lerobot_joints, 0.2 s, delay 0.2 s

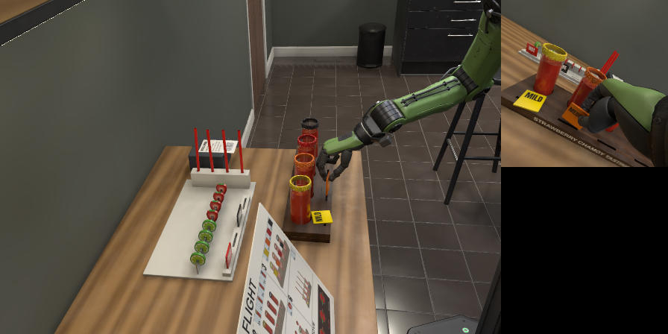R joints -24 33 117 -49 52, 399 -321 921, 21 4 -98, 90 -40 18, 0, tips 17 44 122, 22 59 124, 4 57 125, -10 40 66. Torso joints 850. Base. Camera 825 642 1644, -17 -82 -55, -97 24 -6
{"j1.pos": -24.4, "j2.pos": 33.4, "j3.pos": 117.1, "j4.pos": -49.4, "j5.pos": 51.9, "grip.pos": 0, "thumb_x.pos": 16.7, "thumb_y.pos": 44.3, "thumb_z.pos": 122.3, "index_x.pos": 22.2, "index_y.pos": 59.2, "index_z.pos": 123.7, "middle_x.pos": 4.5, "middle_y.pos": 56.8, "middle_z.pos": 125.3, "ring_x.pos": -10.4, "ring_y.pos": 40.4, "ring_z.pos": 65.6, "t1.pos": 849.9, "forward.pos": 0.0, "left.pos": 0.0, "turn_left.pos": 0.0}

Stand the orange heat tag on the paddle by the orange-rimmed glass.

{"j1.pos": -24.9, "j2.pos": 33.5, "j3.pos": 115.9, "j4.pos": -45.4, "j5.pos": 51.0, "grip.pos": 0, "thumb_x.pos": 16.8, "thumb_y.pos": 55.2, "thumb_z.pos": 118.0, "index_x.pos": 21.3, "index_y.pos": 50.9, "index_z.pos": 120.7, "middle_x.pos": 4.7, "middle_y.pos": 51.0, "middle_z.pos": 122.6, "ring_x.pos": -10.4, "ring_y.pos": 40.5, "ring_z.pos": 65.3, "t1.pos": 850.1, "forward.pos": 0.0, "left.pos": 0.0, "turn_left.pos": 0.0}
